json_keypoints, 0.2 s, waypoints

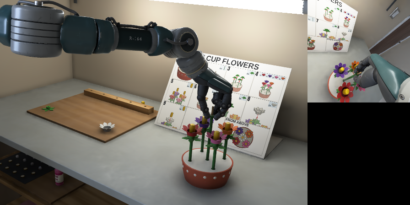R 205 -799 193, 3 -1 -100, 48 -88 3, 5, tips 16 34 124, 24 53 126, 7 55 126, -10 43 56, -22 42 51. Base. Camera -699 -898 543, 90 26 -34, 29 -96 3
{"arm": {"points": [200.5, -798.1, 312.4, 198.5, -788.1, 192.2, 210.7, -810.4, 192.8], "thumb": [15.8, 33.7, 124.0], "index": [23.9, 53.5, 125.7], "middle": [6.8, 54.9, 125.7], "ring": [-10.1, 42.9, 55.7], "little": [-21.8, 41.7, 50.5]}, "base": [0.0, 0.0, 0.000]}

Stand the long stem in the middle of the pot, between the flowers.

{"arm": {"points": [200.0, -798.5, 307.2, 200.1, -790.4, 187.1, 209.7, -807.9, 187.6], "thumb": [15.8, 37.2, 123.5], "index": [23.4, 51.5, 125.2], "middle": [6.3, 52.9, 125.2], "ring": [-10.2, 43.2, 55.5], "little": [-21.1, 41.0, 51.0]}, "base": [-0.3, -0.6, 0.000]}
